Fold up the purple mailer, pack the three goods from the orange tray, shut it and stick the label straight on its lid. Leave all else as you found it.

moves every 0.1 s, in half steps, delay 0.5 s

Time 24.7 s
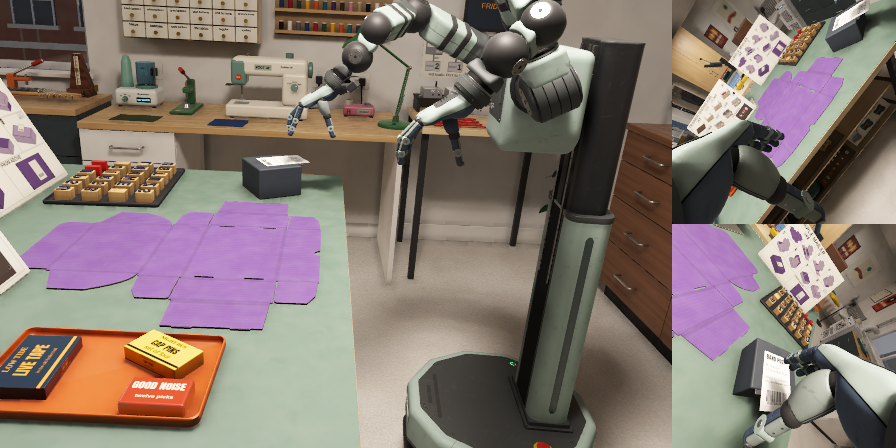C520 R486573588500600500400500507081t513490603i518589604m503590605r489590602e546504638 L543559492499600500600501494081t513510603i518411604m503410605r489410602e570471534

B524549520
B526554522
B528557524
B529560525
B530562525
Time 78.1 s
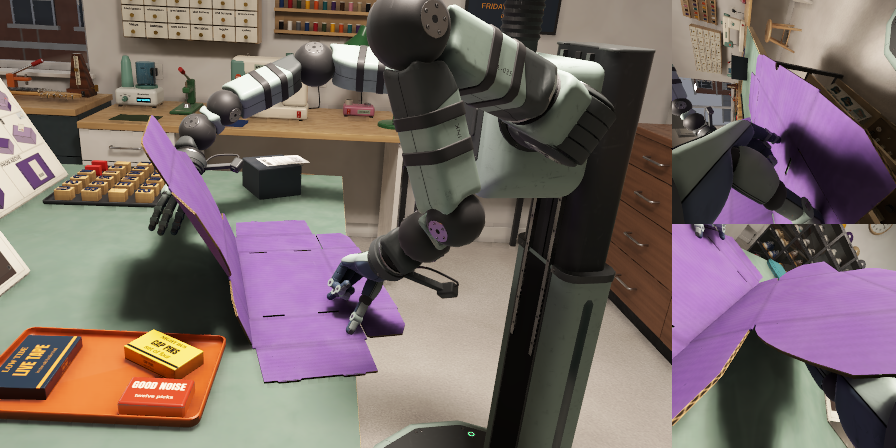C520 R435601494493598482497482402023t546587563i522618585m503629586r485621582e489531567 L507608445452587486530501405064t510514602i511411603m505463563r492466556e522506420

R592508518514494502500
R588530522518498500500t501500500 Lt509491503
R580546519520500501500t502500500 Lt509490503i504502501
R566564517516500500500
R549570511510498499500t503499500e492532499 Lt509489503
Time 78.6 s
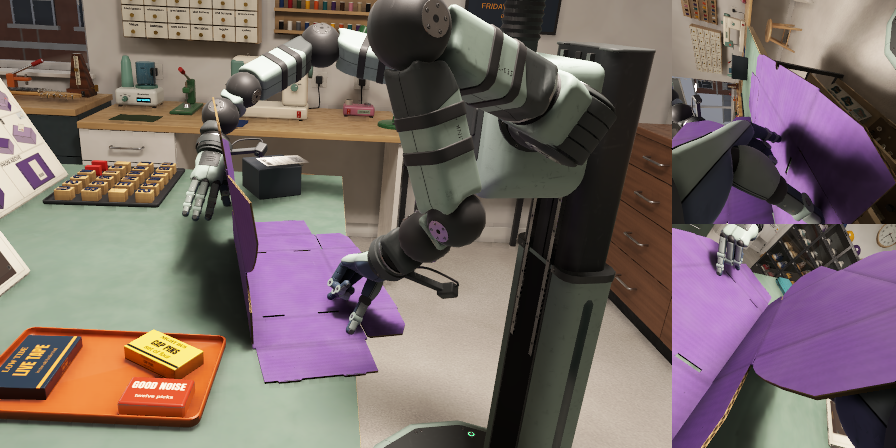C520 R453593495494599484505485401023t546588563i522618585m503629586r485621582e493519578 L507608445452586486530501405063t511513602i512410604m505463563r492466556e522506420

R529552508t504498501e492530497 Lt510489504
Rt507497502 Lt510488504
R510522503t508495504i503501499
Rt509494505 Lt510487504
Rt509494506i504500499 Lt511487504
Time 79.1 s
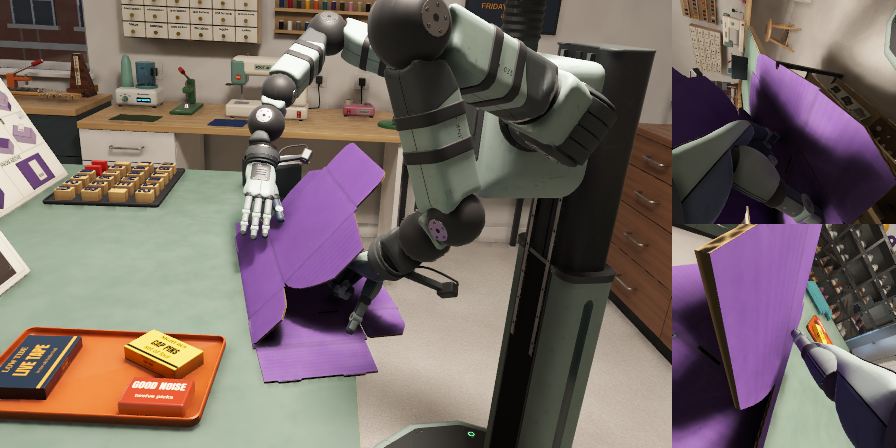C520 R472603500493600498506498400021t542590560i522618585m503629586r485621582e494518581 L507608445452586486530501405063t511513602i513411604m505463563r492466556e522506420

Rt510493507i504498501 Lt511487504
Rt513492507i505498502 Lt511487504i504502501
Rt512491507i505497502
Rt513491507i506500498 Lt512486504
R507518505510496503500t513490507i507500498
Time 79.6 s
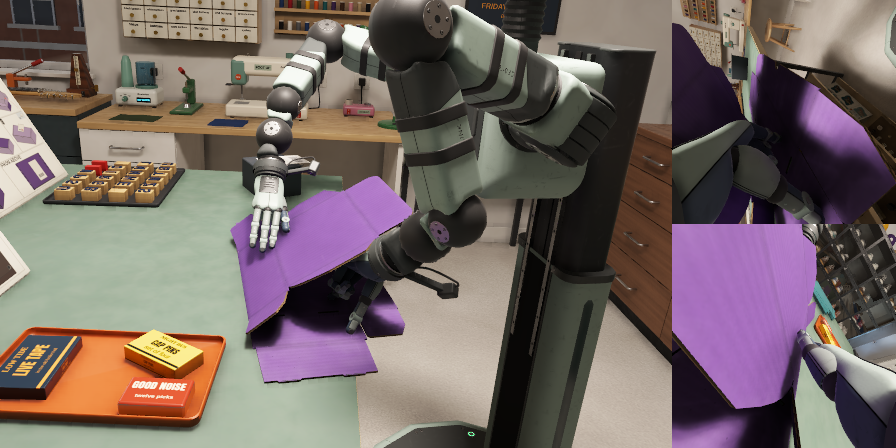C520 R474606500494600496505496400021t539591558i518622580m503629586r485621582e494520582 L507608445451586486530501405062t511512602i513411604m505463563r492466556e522506419

Rt516489506i507500497
Rt516489506i507500497
Rt516488507i506500496 Lt513486503
Rt515488507i504500497
Rt514488508i502500498 Lt513485503i504503501
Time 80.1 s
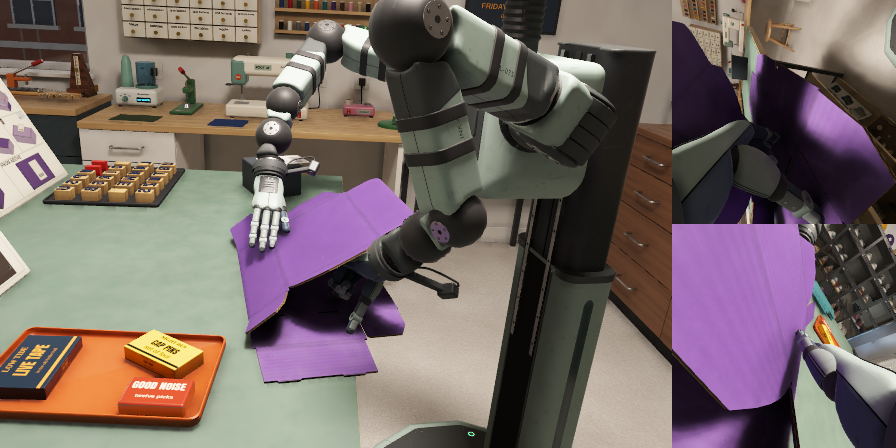C520 R474606500495600495505496400021t541591560i520620582m503629586r485621582e494520582 L507608445451586486530501405062t511512603i513411604m505463563r492466556e522506419

Rt515487508i501500499 Lt514485503
Rt516487507i496500503
Rt516487508i495500503
Rt516487507 Lt514484503i503503501
Rt516486508i498498503 Lt515484503
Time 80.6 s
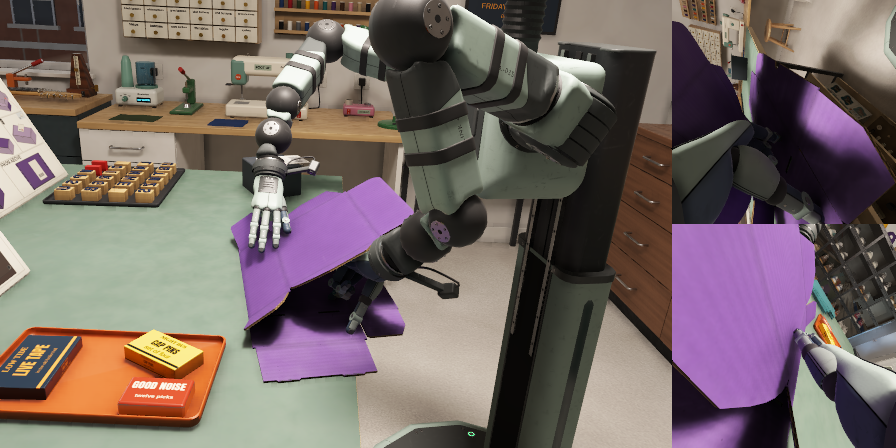C520 R474605500495600496505496400023t543589561i527620578m503629586r485621582e494520581 L507608445451586486530501404062t511512603i513411604m505463563r492466556e522506420

Ri499499502 Lt515484504i503504501
Rt517485508
Ri500501500
Rt518485508 Lt516484503i503504501
Rt518485506 Li503504501
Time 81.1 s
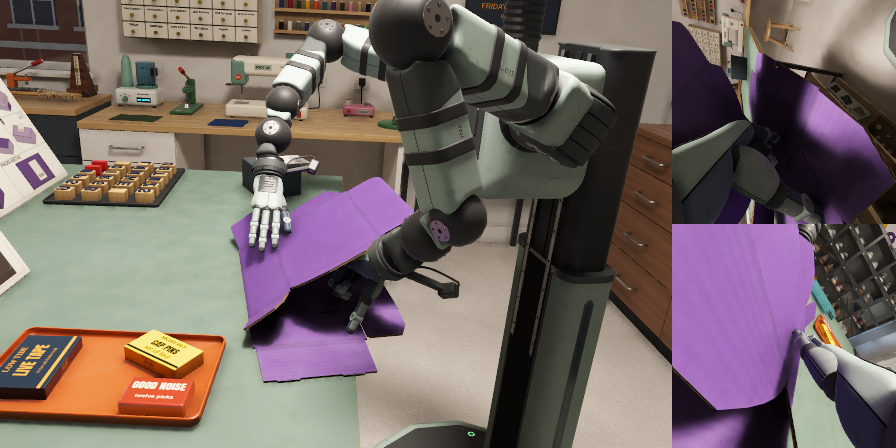C520 R474605500495600496505496400023t544589562i523620581m503629586r485621582e494520581 L507608445451586485530501404062t511512603i513411604m505463563r492466556e522506420

Rt518485507
Ri500500499 Lt516483503
R507520509t518484507 Li502503500
R490494515i500500499
R465462523 Li502502500
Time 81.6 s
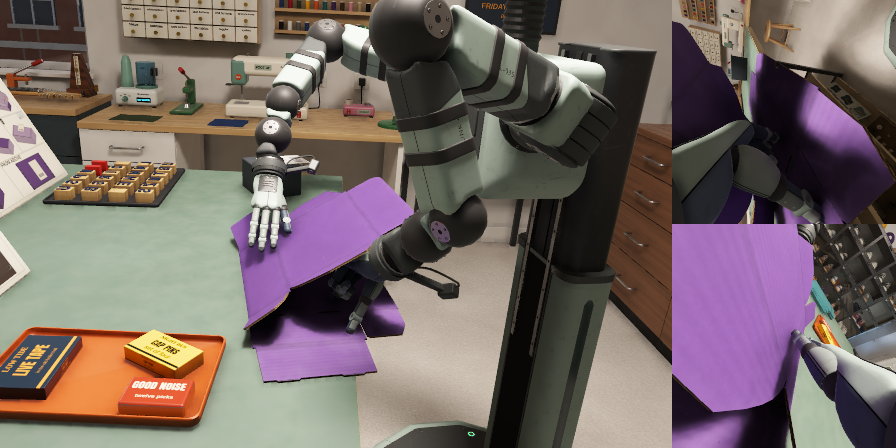C520 R474605500495600496505496400024t545588562i523621582m503629586r485621582e494520581 L507608445451586486529501404061t512511603i513411604m505463563r492466556e522506420

R437444532499496506500t514488504
R420440538493498505500t508494500 Li502501500
R422450554494502501500t506496499 Lt517484503i502500500
R430458569498506498500t499501499 Li501500499
R444468583503512494500t492508497
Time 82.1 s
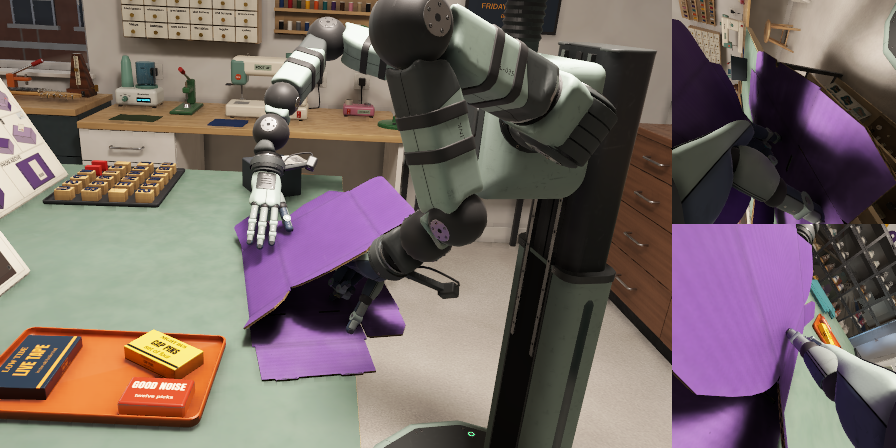C520 R471602502495600498506498400034t557578568i523620581m503629586r485621582e495517582 L507608445451586486529501404061t512510603i514411604m505463563r492466556e522506420

R453470593505516495500t486513495e518496533 Li500499499
R459474595507518493500t487512495
R463474594507518493500t490508497 Li500498499
R488482577507514495500t493504499 L496496497
R521490553502508498500t496502499 L489472494507500495500
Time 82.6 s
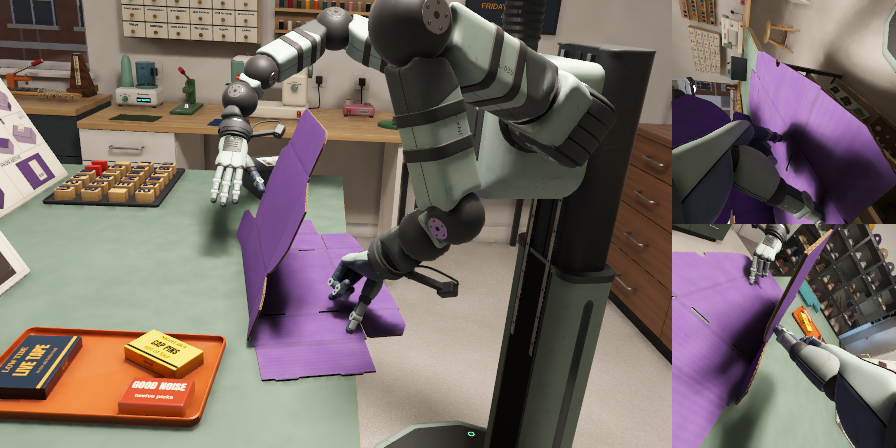C520 R453589518496600495501495400038t562574568i523620581m503629586r485621582e499513588 L507608445452586486529500404061t513511603i514411604m505463563r492466556e522505420

R541494540500506500500t500501500 L479456489510500489500
R547494539 L472452484508498485500t501498500i500498499
R533496527502502500500t499500500 L480466485504498488500t488511498i499498499
R515500510t496502500 L491486493503500494500t486514497i499498499
Rt494503500 Lt488511497
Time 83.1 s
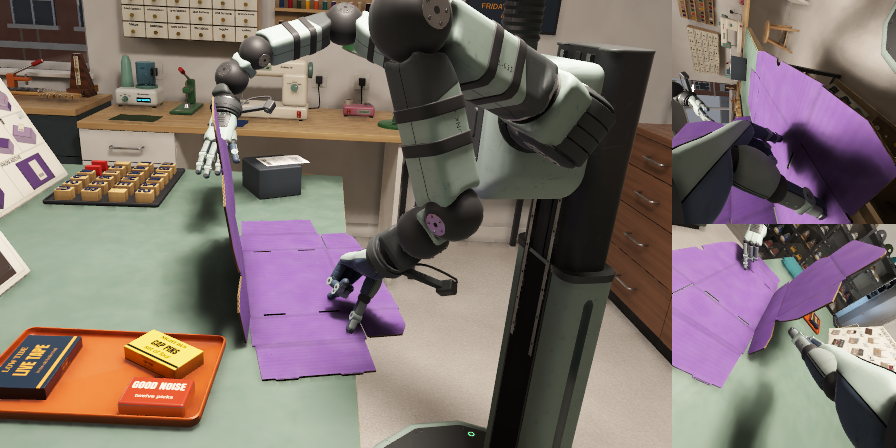C520 R448584539500600500488500401025t547587563i523620581m503629586r485621582e505511597 L506605444453587487528500404051t524502606i514412604m505463563r492466556e523501423

R501500496500500500500t499501500 Lt494506498
Rt498501500
hold
Rt499500500
hold
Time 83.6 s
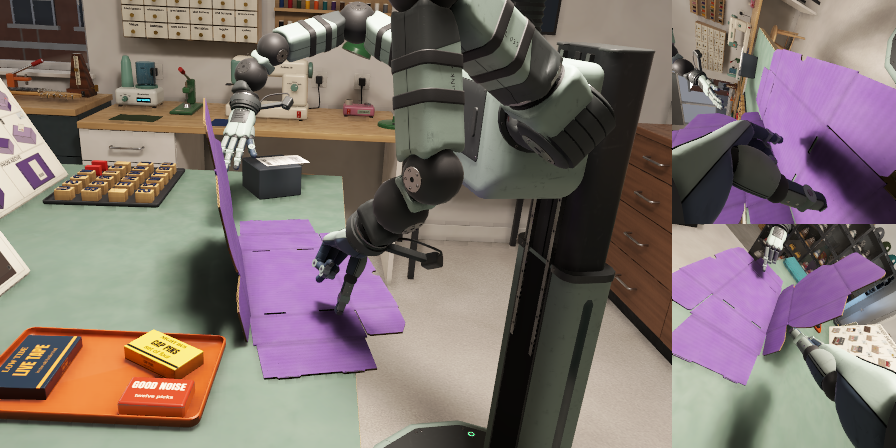C520 R454584545500600500486500401024t546588563i523620581m503629586r485621582e511510604 L502599442461591490529502404057t515508604i513414605m505463563r492466556e526493429

R502500498t501500500
Rt502499500
hold
hold
hold
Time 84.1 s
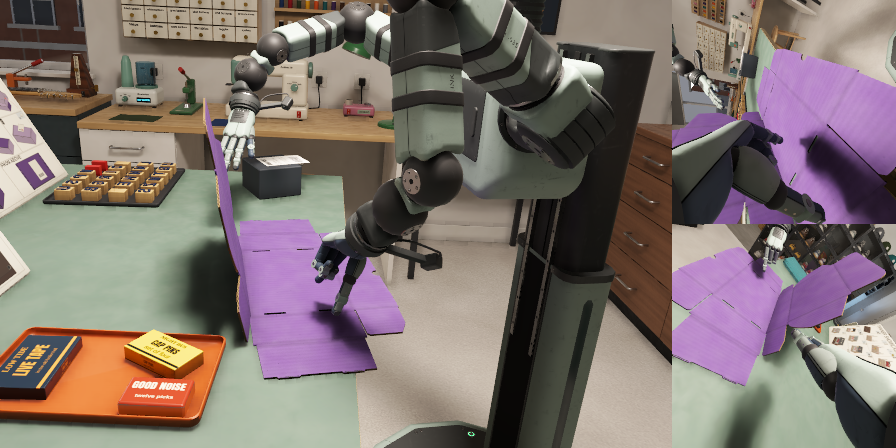C520 R454584545500600500486500401024t544588563i523620581m503629586r485621582e511510604 L502599442461591490529502404059t513510603i513414605m505463563r492466556e526493429

hold
hold
hold
hold
hold
hold
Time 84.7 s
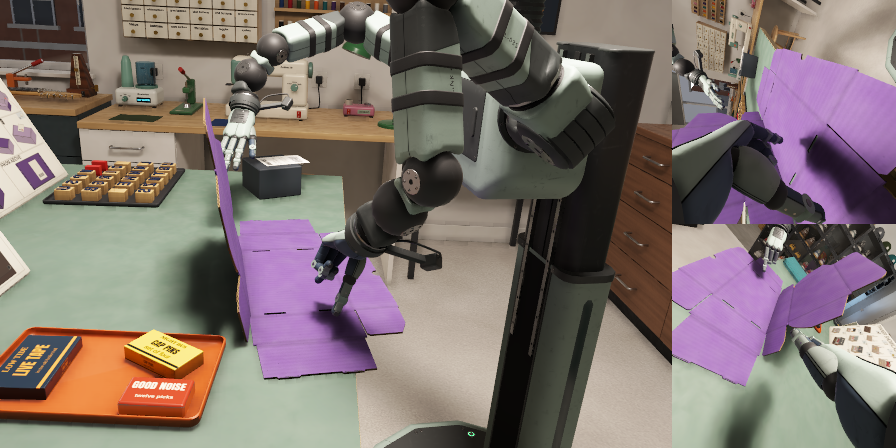C520 R454584545500600500486500401025t546587562i523620581m503629586r485621582e511510604 L502599441461591490529502404059t513510603i513414605m505463563r492466556e526493429

Li500498499
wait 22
Ri500500501
Rt506496502i498497504m500497504
Rt518477514i495489512m500473518r500486512
Rt515452530i492478518m500430513r503447518
Rt492430538i492473518m501414480r505418495
Rt453421530i494478513m502436460r506427466
Rt455443516m502473462r502461458
Rt465468502i499495502r500490475
Rt486486497i500498501m500499495r501499490
Rt492494498r501500495
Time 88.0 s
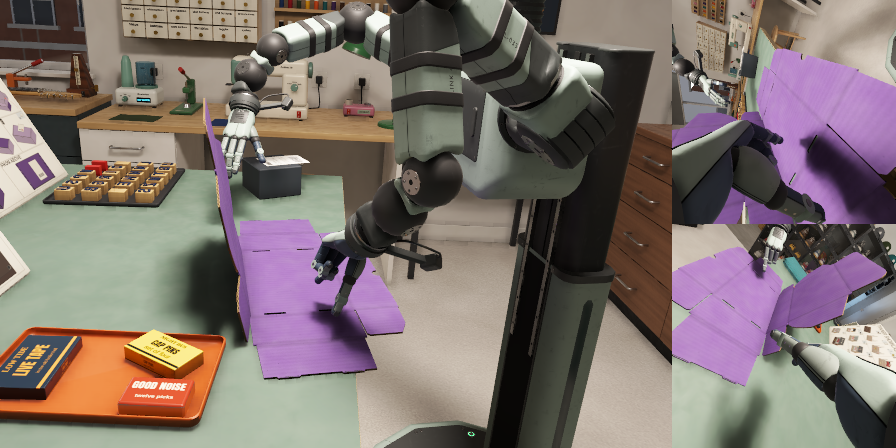C520 R454584545500600500486500401022t563548588i515602598m503564601r489573600e511510604 L502599441461591490529502404059t513510603i513414605m505463563r492466556e526493429

Rt496497499m500500499
hold
hold
hold
hold
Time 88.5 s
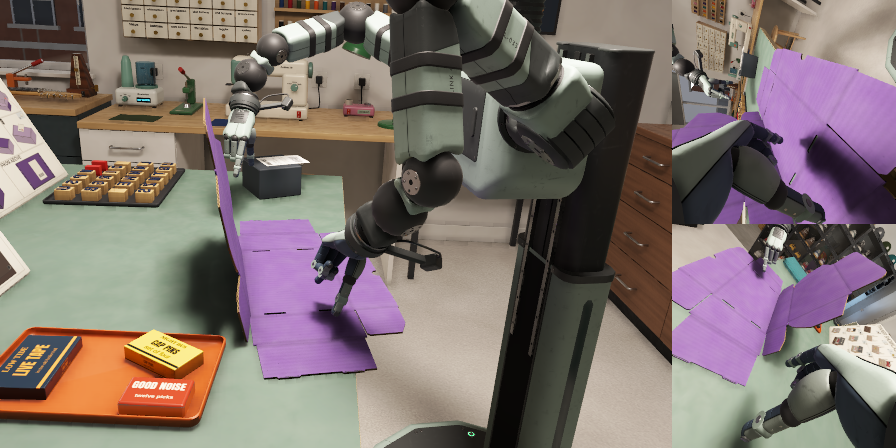C520 R454584545500600500486500401060t515490604i512588604m505537563r492533557e511510604 L502599441461591490529502404059t513510603i513414605m505463563r492466556e526493429

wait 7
R502496498 L502498500
R502488498e496492497 L502488500e497490508
R502472500e496476497 L502472498e497474506
R502456500e498462498 L502456498e499458504
R502444500e498454498 L502446498e503448506
R504446499e498454498 L504448501e503450506
R504456499e496458497 L504458501e500458502
R502462500e496462497 L502462500e498462500
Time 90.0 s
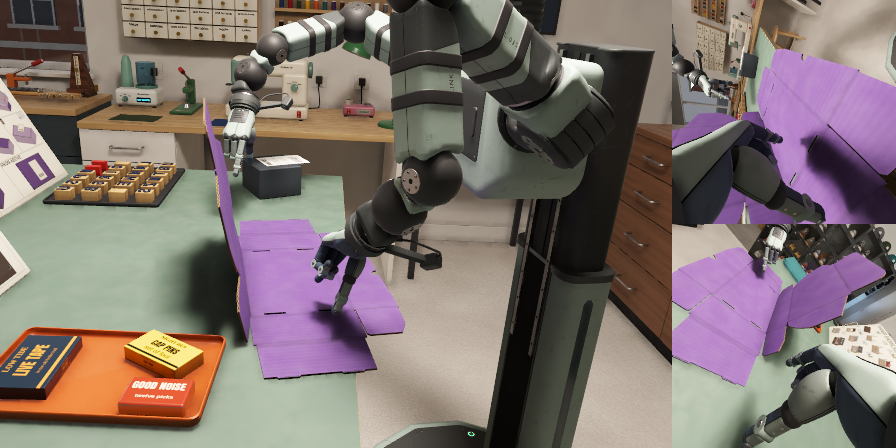C520 R454582544500600500486500401061t513489603i513589604m505537562r492534556e511508604 L502597442461591490529502404060t513510603i513413604m505463563r492466556e526490430

R500464500e496462497 L500464498e496464499
R502460498e496460497 L502460498e498462502
R504466499e496464497 L504466499e494466499
R504476499e494474497 L504478501e492480497
Re494488497 Le492494497
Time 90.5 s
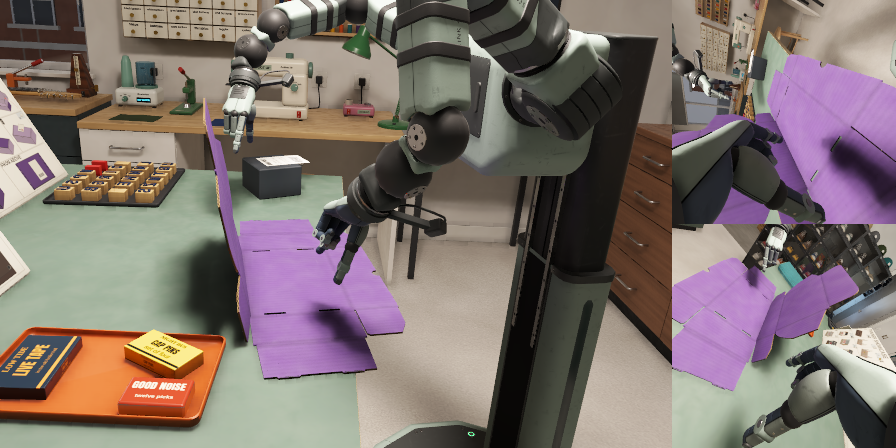C520 R454570545500600500486500401061t513489603i513589604m505537562r492534556e511497604 L502585442461591490529502404060t513510603i513413604m505463563r492466556e527478430

hold
R500500500
R502498500
hold
hold
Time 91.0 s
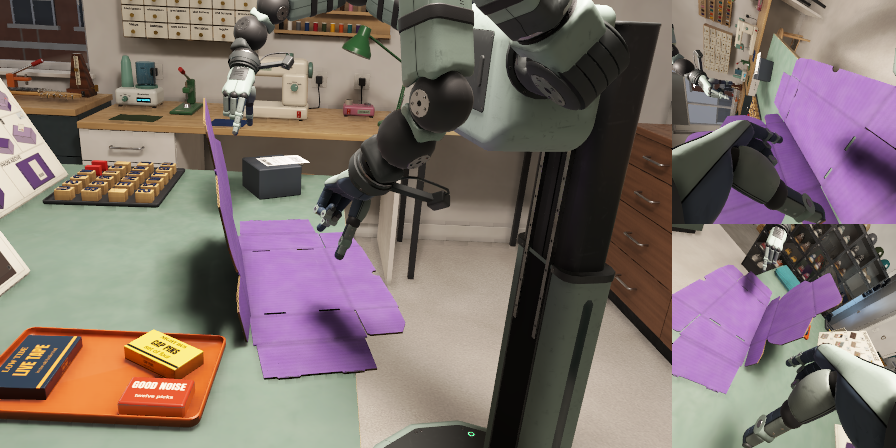C520 R454562545500600500486500401061t513489603i513589604m505537562r492534556e511489604 L502577442461591490529502404060t513510603i513413604m505463563r492466556e526471430

hold
B497502497
B486507487
B472514473
B462520462
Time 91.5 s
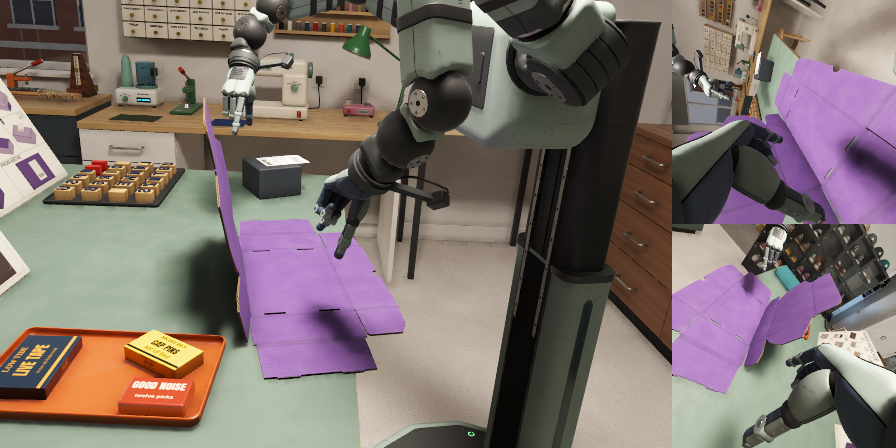C520 R454562545500600500486500401061t513489603i513589604m505537562r492534556e511489604 L502577442461591490529502404060t513510603i513413604m505463563r492466556e526471430

B460522460
B466519466
B479511480
hold
hold
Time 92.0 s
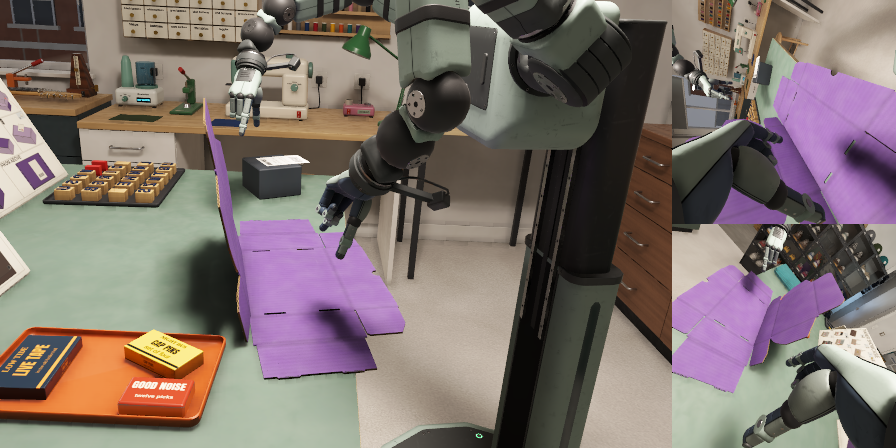C520 R463563549501600500481500402061t513489603i513589604m505537562r492534556e529489606 L505578444461592492524501403060t513510603i513413604m505463563r492466556e531471431

hold
hold
hold
hold
hold
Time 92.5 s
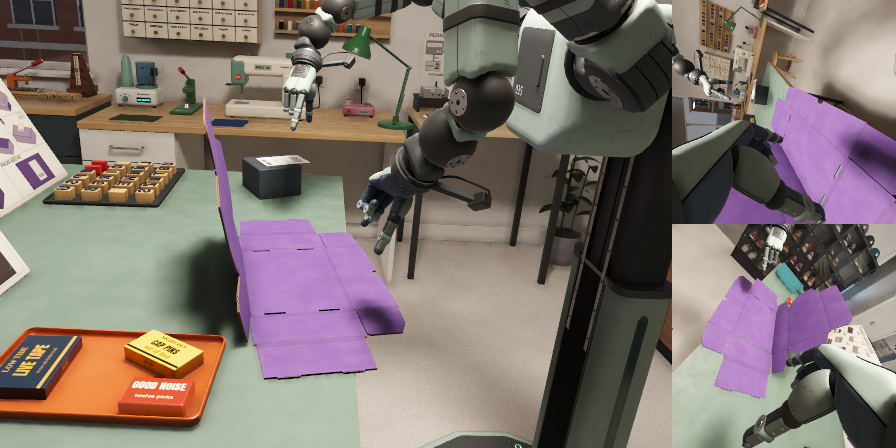C520 R482561554499600500473500404061t513489603i513589604m505537562r492534556e545489606 L515577446459591495516502401060t513510603i513413604m505463563r492466556e536471432

hold
L496502499
hold
hold
hold
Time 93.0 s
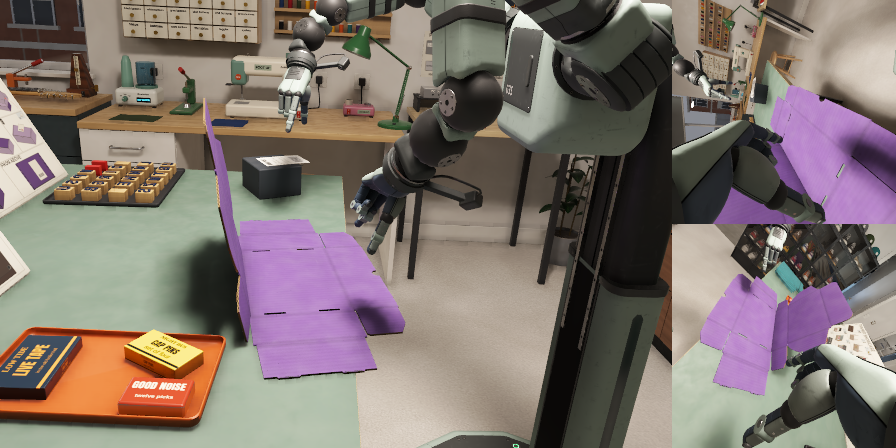C520 R481562555500600500473500404061t513489603i513589604m505537562r492534556e545489606 L515577446459591495516502401060t513510603i513413604m505463563r492466556e537471431

hold
hold
hold
hold
hold
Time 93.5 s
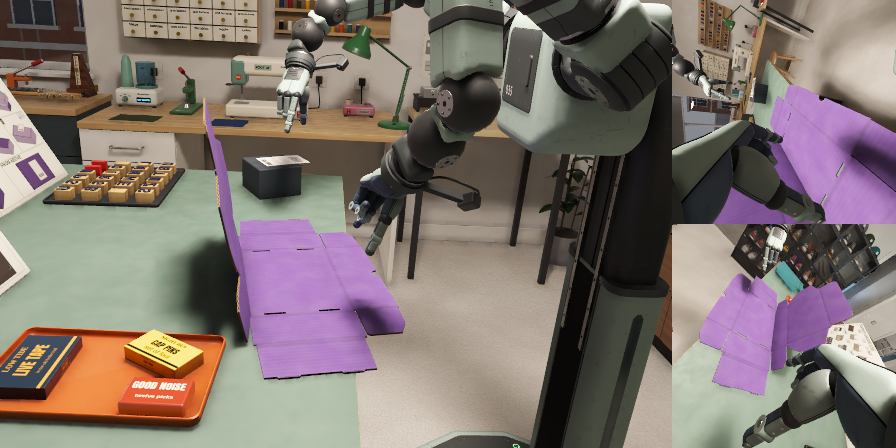C520 R481562555500600500473500404061t513489603i513589604m505537562r492534556e545489606 L514577446460591495516502401060t513510603i513413604m505463563r492466556e536471431

hold
hold
hold
hold
hold
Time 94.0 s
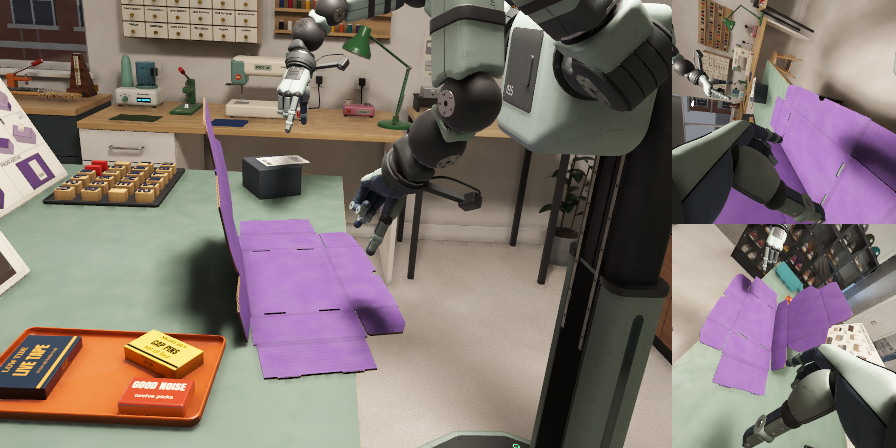C520 R481562555500600500473500404061t513489603i513589604m505537562r492534556e545489606 L514577446460591495516502401060t513510603i513413604m505463563r492466556e536471431

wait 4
R500526456500492502500 L510516517509490495500t500493502i500502501
R498554413499484506500 L518532535517480490500t500491499i500505501
R499570391501482506500 L518542543520476489500t500488495i500508498
R497568391499482508500 L519540541519478491500t500487489i500510493
R499568391499482508500 L522540543521478491500t500488488i500510489
R500566393499482508500 L522540543520476489500t500490491i500509488
R500566393499482508500e446550424 L522540543520476489500t500496495i500509492
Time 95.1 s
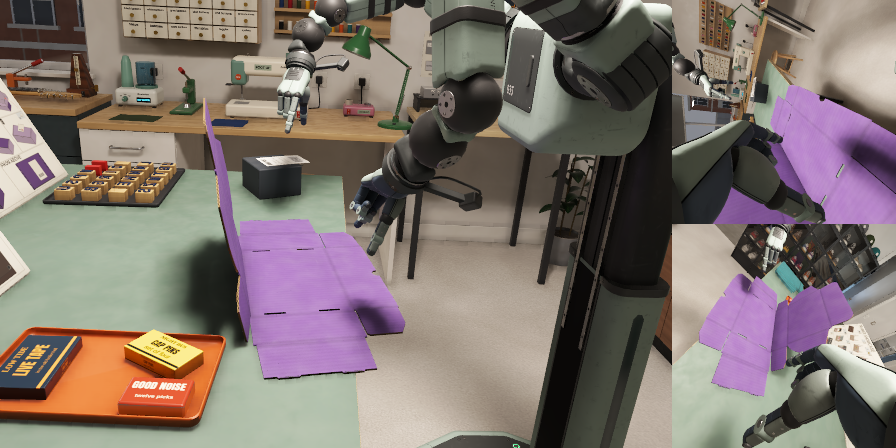C520 R481566549499600500477499403061t513489603i513589604m505537562r492534556e540491602 L516579449462592497521505402057t513508604i513414605m505463563r492466556e534475430

R498566395499482508500 L520540543519476491500t500498498i500503496
R498568397499482506500 L520542543519478491500t500498499i500503499
R498566395499482506500 L520540543522478489500t500495499i500501499m500500499r500500499e495586477
R498566395499482508500 L522540543522478489500t500499500i500501500e502586468
R499560401499482508500 L521538539519478491500t500498500i500503500
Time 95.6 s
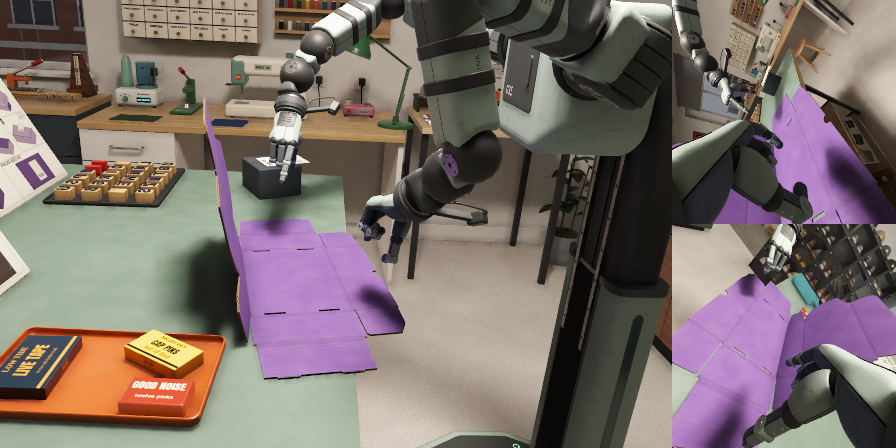C520 R479584521493600499494499400061t513489603i513589604m505537562r492534556e524500584 L520590461471596507542519411030t513489592i513430594m505463563r492466556e528492425

R502538438 L515524524511486493500t501496500i501505499m500500498r500500498
Lt500501500i500501500m500500501r500500501
R501500504498500502500 Li500499500m500500501r500500501
L503498504r500500501
hold
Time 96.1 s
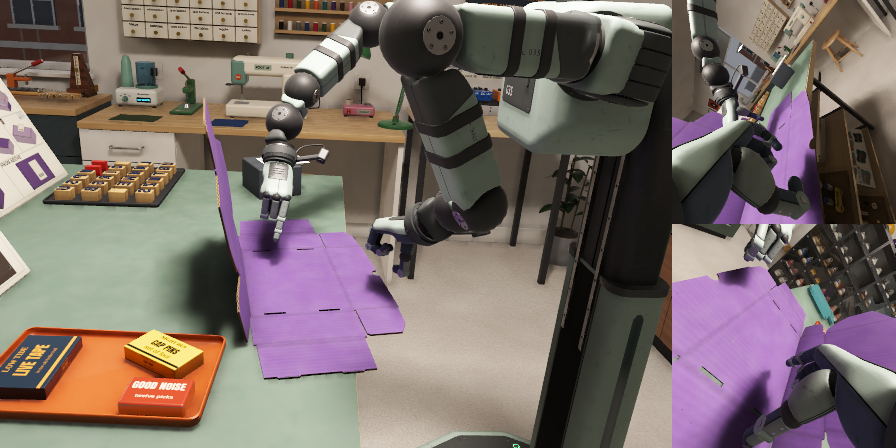C520 R477602493488599497511498401061t513489603i513589604m505537562r492534556e516514559 L525601473478595520561529427025t513486590i513434591m505463562r492466555e527515418

hold
hold
L502498500
L500498502
hold
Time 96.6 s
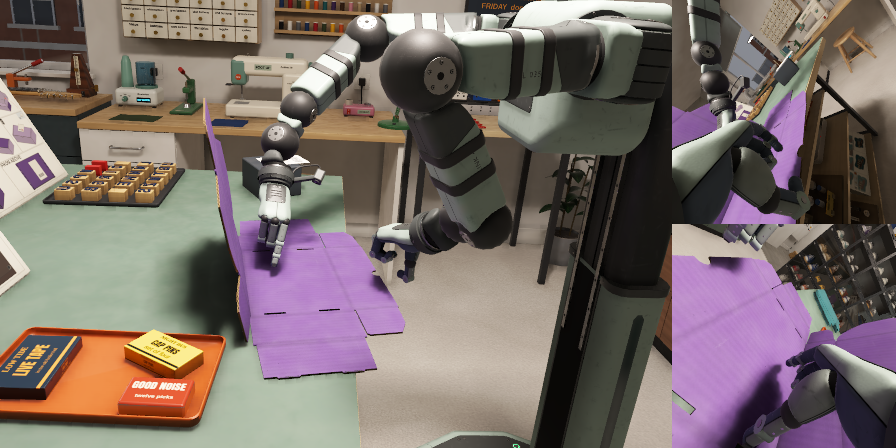C520 R477606488486599496514498401061t513489603i513589604m505537562r492534556e516516557 L526604475479595522565530430025t513487590i513435591m505463563r492466556e527517418

hold
hold
R502506500 L502510500
R502516500 L502520500
R504520499 L502524500
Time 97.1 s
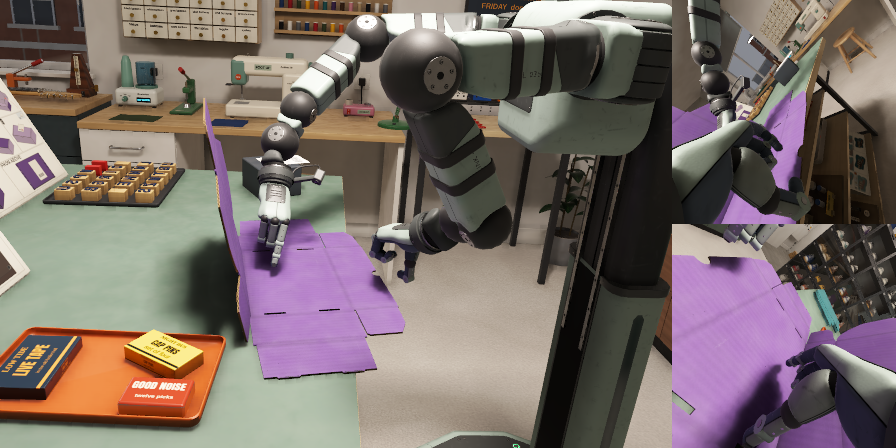C520 R477606488486599496514498401061t513489603i513589604m505537562r492534556e516516557 L526604475479595522565531430025t513487590i513435591m505463563r492466556e527517419

R502520500 L502522500
R502520500 L502522500
R504518501 L500522500
R503518504 L488514496
Rt501504501 L473506494
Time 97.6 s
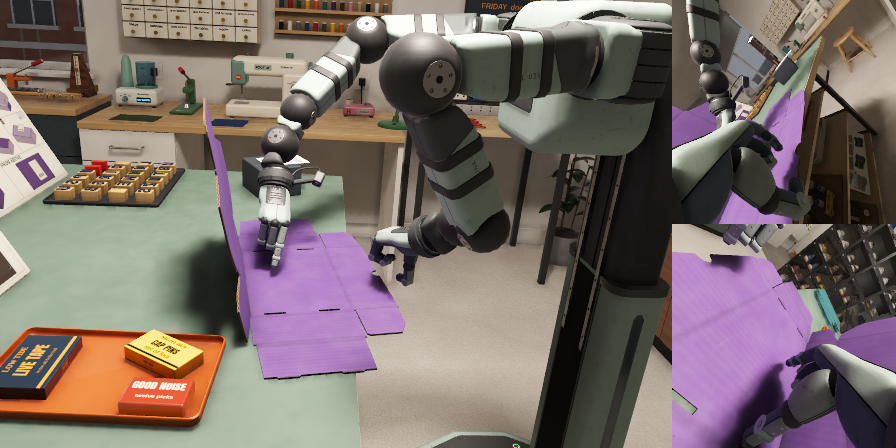C520 R477608488487599496514498401061t513489603i513589604m505537562r492534556e516518556 L526606475479595522565530430025t513487590i513435591m505463563r492466556e527520419

R501516506 L464500495
Rt502505502 L468498496
Rt502507503i501501500 L480486497497500504500t501500500
R503516506498500498500 L490472499495498505500
Rt503508503 L494464501495496505500
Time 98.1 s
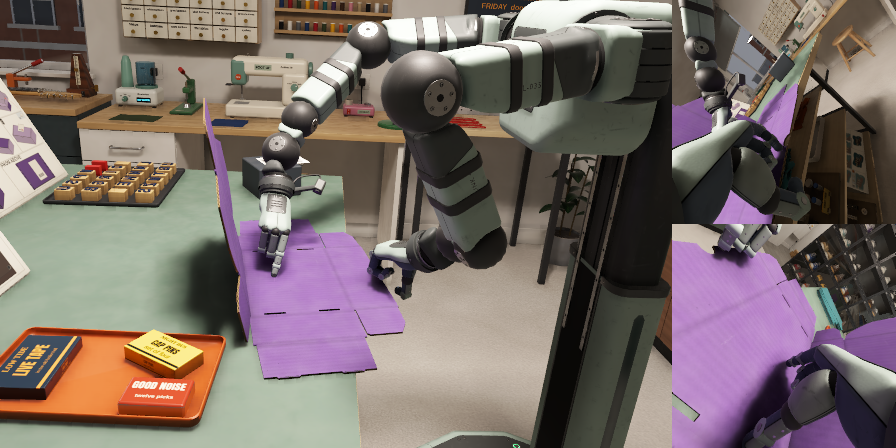C520 R478610487486599497514499401064t511486602i512589604m505537562r492534556e516520554 L524611474479595522565531430025t513487590i513435591m505463563r492466556e527521420

Rt503508503i502500500 L492460501495498505500t499498500
Rt503509503 L488458500495498507500t498498499
Ri503500500 L480454499493498507500
Rt504509503 L470456496493496507500t497497499
Rt504510503i503499501 L462458495495498505500t496497499
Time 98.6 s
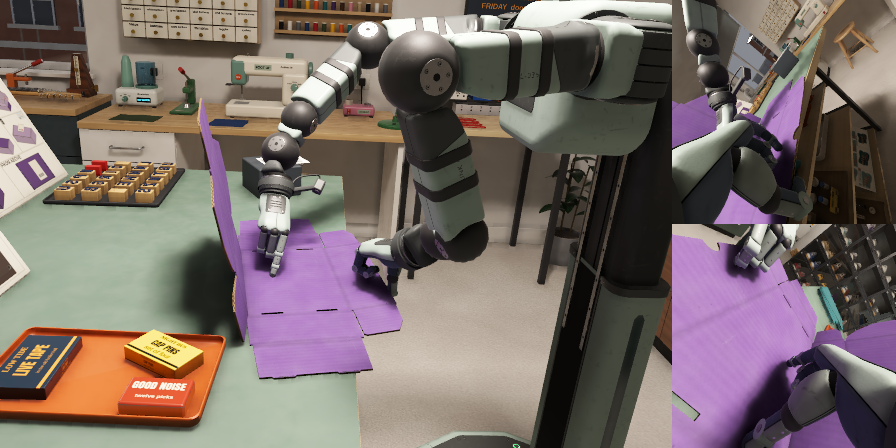C520 R477610487485599497513499401064t511486602i512589604m505537562r492534556e516519554 L519608473477595520565530430026t515488591i513435591m505463563r492466556e526516421

R505518505 L454466494497502504500
Rt504510503i503498501 L449474491497506504500t497496498
Ri503497501 L445488491498512502500
Rt504511503i502497501 L443498492500518502500
L444512493500524500500
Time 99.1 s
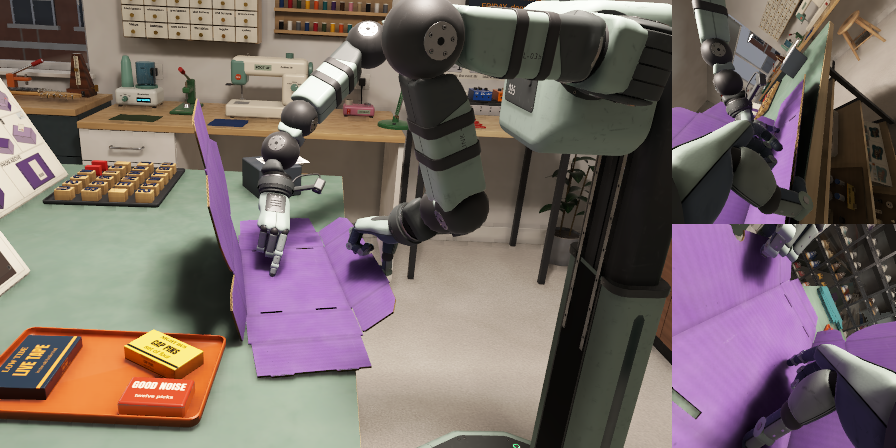C520 R477610487485599497513499401064t512488603i512591603m505537562r492534556e516519554 L514598472471594515565531430027t515488591i513435591m505463563r492466555e526504422

Rt504512503 L449524491500530500500
Rt505512504i501497501 L459538492498530500500
L467544493500526500500t498500500
L480534495500518500500t498501500
Ri500496501 L492520497t499502501
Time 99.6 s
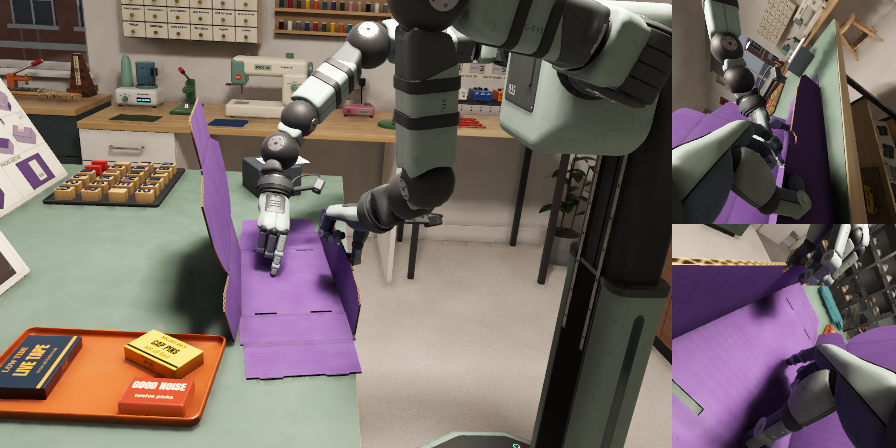C520 R477610487485599497513499401063t512488603i514590603m505537562r492534556e516519554 L501595469470594517557532424024t514486590i513435591m505463563r492466555e526496425

Rt506512504i500494502 L494520499
Ri500493502 L496516499500498500500t498504502
Ri500492502 L512496502500490500500t498505502
Rt508512503i501491502 L531474506500484500500
Ri500490503 L549466511500480500500t499505501
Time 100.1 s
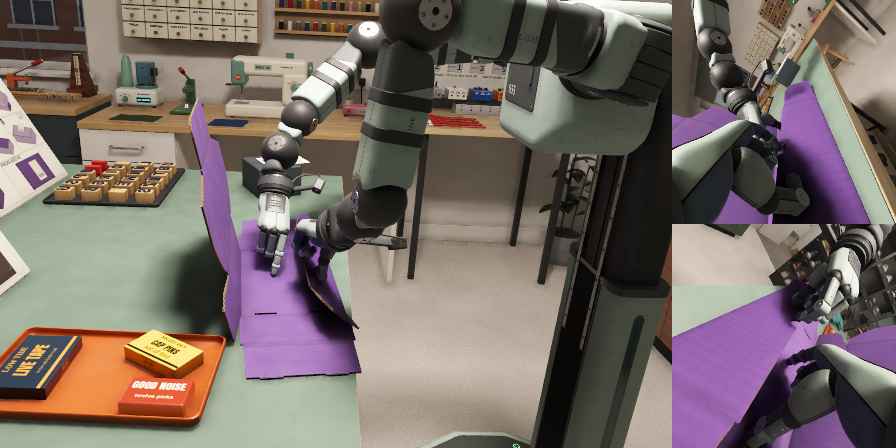C520 R477610487485599497513499401062t511489603i514590603m505537562r492534556e516520554 L493600468475594522540531414021t514483588i513435591m505463563r492466555e525502426

Rt507513504i500490503 L557468512502478500500t500504501
Ri500489503 L555482511502482500500
Ri500488503 L547494510500488500500t500501500
Rt507514504 L543504510t500498499
Ri500488502 L540506505500498500500
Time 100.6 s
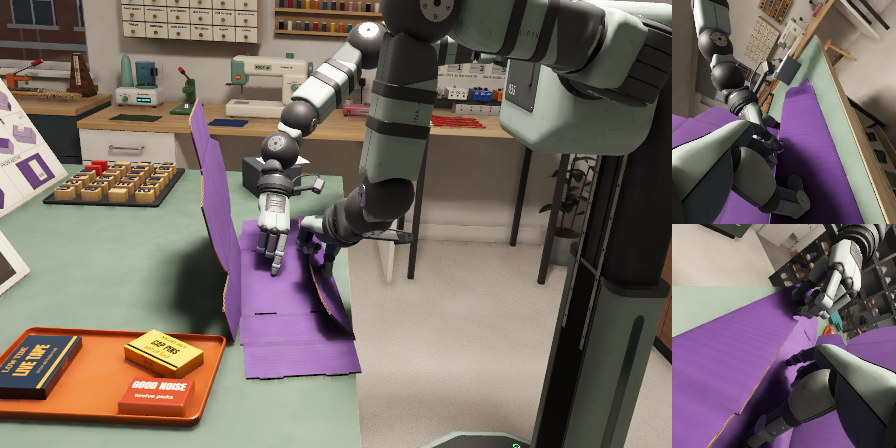C520 R477610487486599497514499401062t512488603i514588604m505537562r492534556e516519554 L497597469473594519547530417025t513487591i513435591m505463563r492466555e526496426

L542498491502502498500
L542488475503508494500t500499500
L540476459505512493500
L534472454507512493500
L522480469505508495500
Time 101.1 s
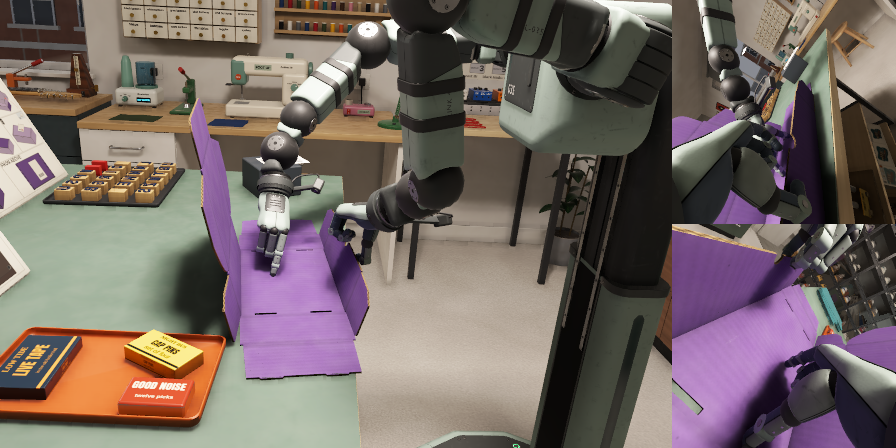C520 R477610487486599496514498401060t513489603i513586605m505537562r492534556e516519554 L510595471471594516557531423027t513489591i513435591m505463563r492466555e527499423

Ri501490502
hold
hold
Rt506514503
hold
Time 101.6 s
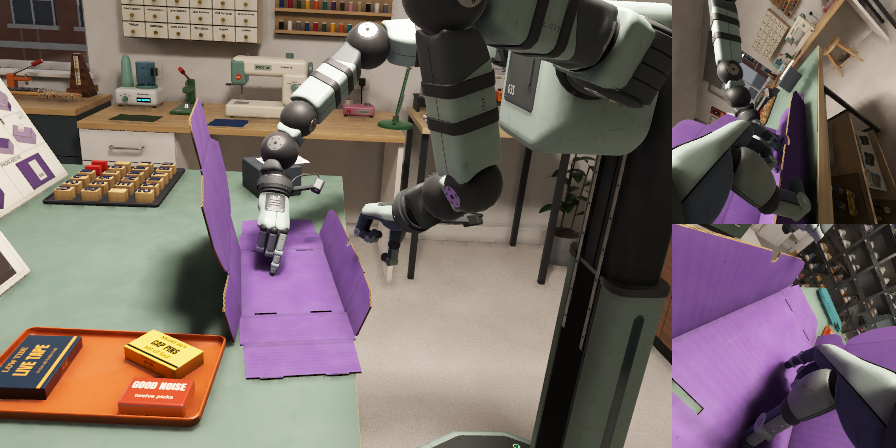C520 R477610487485599496514498401059t513489603i512585605m505537562r492534556e516520554 L520590463477595522552531421025t513487590i513435591m505463563r492466555e532494414

L498502502
hold
hold
hold
hold
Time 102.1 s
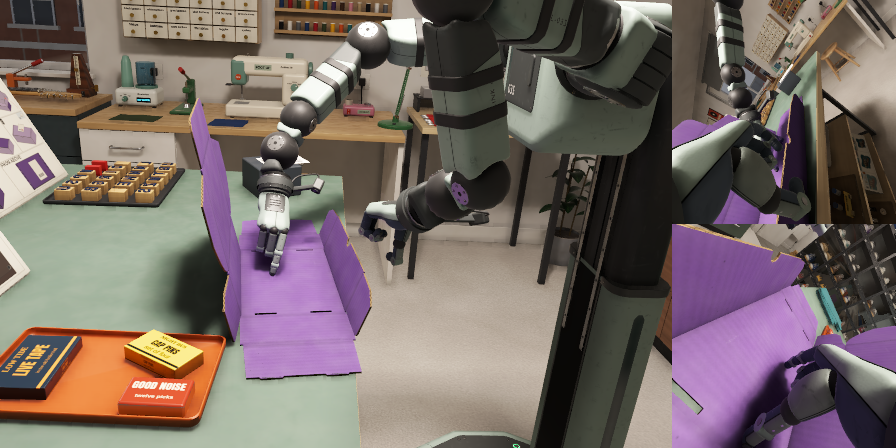C520 R477609487485599496514498401059t513489603i513584605m505537562r492534556e516519554 L521590462477595522552531420025t513487590i513435591m505463563r492466555e532494414

Ri501490502
Rt505515504
hold
hold
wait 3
Ri502490502
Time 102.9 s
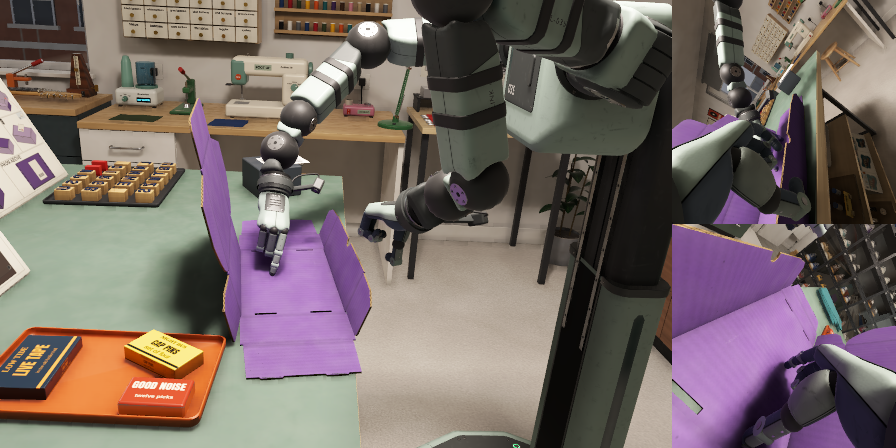C520 R477609487485599496514498401059t513489603i513584605m505537562r492534556e516519554 L521590463477595522552531420025t513487590i513435591m505463563r492466555e532494414

hold
hold
hold
Rt505514503
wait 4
Rt504514503
hold
hold
hold
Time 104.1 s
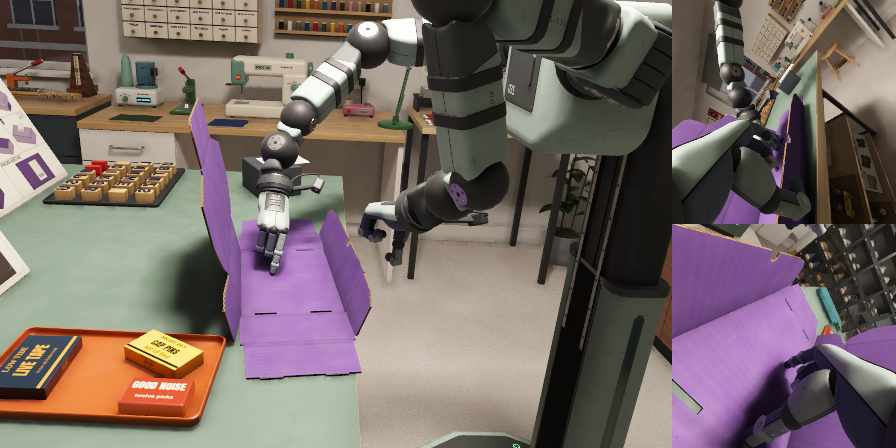C520 R477609487485599496514498401059t513489603i513584605m505537562r492534556e516519554 L521590463477595522552531420025t513487590i513435591m505463563r492466555e532494414

hold
Rt504515504
hold
hold
Ri501490502
hold
hold
hold
Rt504514503
hold
hold
Rt504514503
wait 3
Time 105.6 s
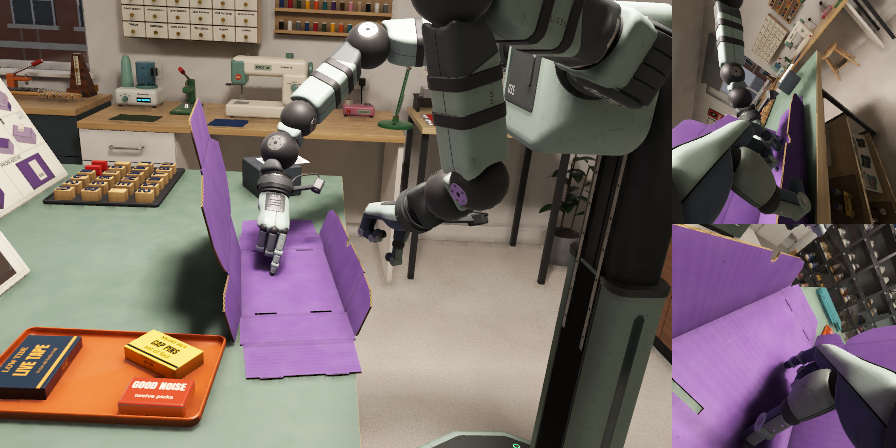C520 R477609487486599496514498401058t513490603i513584605m505537562r492534556e516519554 L521590463477595522552531420025t513487590i513435591m505463563r492466555e532494414

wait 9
Rt503515504
hold
hold
hold
hold
hold
Rt504513503
hold
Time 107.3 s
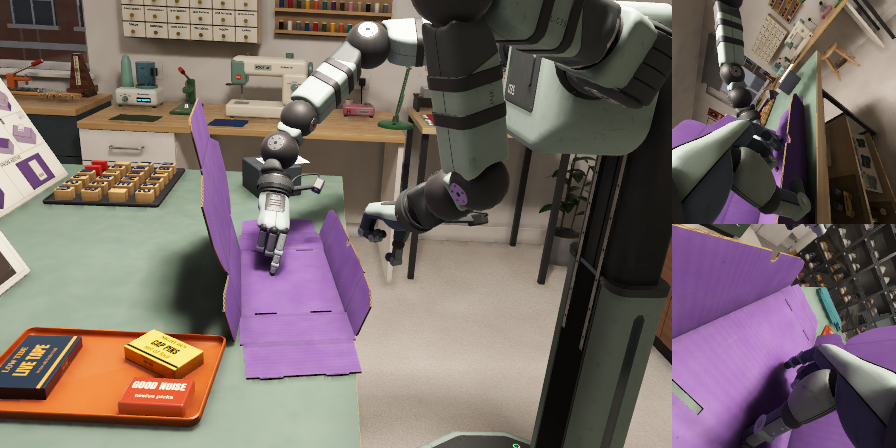C520 R477609487486599496514498401058t513490603i513584605m505537562r492534556e516519554 L521590463477595522552531420025t513487590i513435591m505463563r492466555e532494414

hold
hold
hold
Ri502491502
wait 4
L504496472495508495500t500501500i500498500e505476509
Rt504513503 L507492444489516490500t499504501i499495501e511456512
L509492433487520488500t499508505i499492505e513452512
L509494433487520488500t499511509i499490509
L509494433487520488500t500511512i500489512
L509496433485520488500t502512510i500492510
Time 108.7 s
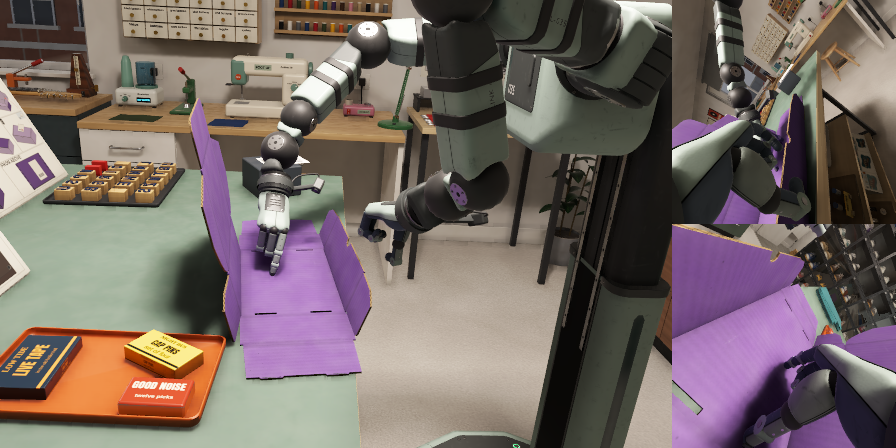C520 R477609487485599496514498401058t513490603i513584605m505537562r492534556e516519554 L521590462478595522552530420025t513487590i513435591m505463563r492466555e532492415

L509506435485518488500t501511505i501490504
L504518438485516490500t500509500i500492500
L501536446485514492500
L498548455487510492500i500497499
L497558463489508494500
